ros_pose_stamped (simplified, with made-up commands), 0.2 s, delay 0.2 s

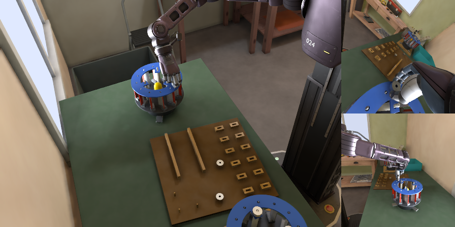R 463 -320 1030, 0 0 -100, 17 99 0, 18, tips 12 22 104, 20 53 106, 5 53 104, -8 34 50, -18 34 45. Base. Camera 890 504 1853, -29 -62 -73, -86 51 -9
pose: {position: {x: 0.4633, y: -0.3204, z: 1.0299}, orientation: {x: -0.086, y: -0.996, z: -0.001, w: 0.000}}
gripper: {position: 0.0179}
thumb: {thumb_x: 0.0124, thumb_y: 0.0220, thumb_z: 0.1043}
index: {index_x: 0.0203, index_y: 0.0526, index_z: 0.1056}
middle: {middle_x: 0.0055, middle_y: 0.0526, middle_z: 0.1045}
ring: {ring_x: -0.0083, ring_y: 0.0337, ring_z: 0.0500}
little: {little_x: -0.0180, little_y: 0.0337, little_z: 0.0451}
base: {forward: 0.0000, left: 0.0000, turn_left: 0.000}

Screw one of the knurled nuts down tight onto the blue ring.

pose: {position: {x: 0.4663, y: -0.3253, z: 1.0498}, orientation: {x: -0.086, y: -0.996, z: 0.000, w: 0.000}}
gripper: {position: 0.0030}
thumb: {thumb_x: 0.0143, thumb_y: 0.0320, thumb_z: 0.1023}
index: {index_x: 0.0193, index_y: 0.0476, index_z: 0.1041}
middle: {middle_x: 0.0053, middle_y: 0.0492, middle_z: 0.1031}
ring: {ring_x: -0.0083, ring_y: 0.0347, ring_z: 0.0480}
little: {little_x: -0.0180, little_y: 0.0347, little_z: 0.0431}
base: {forward: 0.0000, left: -0.0001, turn_left: 0.000}
